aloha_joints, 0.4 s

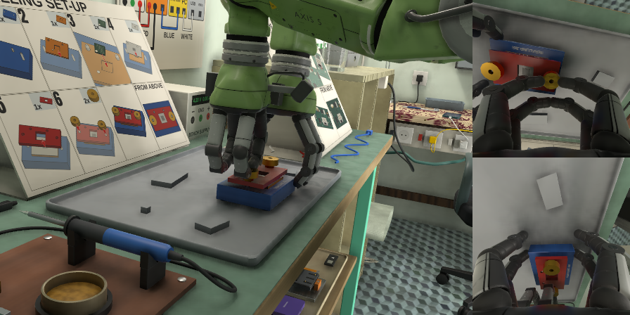R joints -14 -11 36 72 148 117 -23, 451 -69 25, 1 14 -99, -100 1 0, 72, tips 18 -44 147, 18 44 146, -18 45 146, -18 -45 146. L joints -22 6 16 80 134 128 74, 471 40 42, 0 0 -100, -14 99 0, 17, tips 18 16 131, 18 -17 131, -18 -6 130, -18 6 130. Torso joints 808. Base. Camera 231 619 222, 37 -90 -24, -91 -40 8
[-0.384, 0.107, 0.279, 1.398, 2.344, 2.236, 1.292, 0.14, 0.018, 0.016, 0.131, 0.018, -0.017, 0.131, -0.018, -0.006, 0.130, -0.018, 0.006, 0.130, -0.251, -0.187, 0.623, 1.264, 2.591, 2.035, -0.404, 0.57, 0.018, -0.044, 0.147, 0.018, 0.044, 0.146, -0.018, 0.045, 0.146, -0.018, -0.045, 0.146, 0.808, 0.000, 0.000, 0.000]

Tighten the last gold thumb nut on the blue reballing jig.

[-0.401, 0.098, 0.312, 1.366, 2.355, 2.217, 0.876, 0.02, 0.018, 0.001, 0.122, 0.018, 0.006, 0.116, -0.018, 0.013, 0.115, -0.018, -0.014, 0.115, -0.250, -0.187, 0.623, 1.264, 2.591, 2.036, -0.407, 0.57, 0.018, -0.044, 0.146, 0.018, 0.044, 0.146, -0.018, 0.005, 0.137, -0.018, -0.005, 0.137, 0.808, 0.000, 0.000, 0.000]
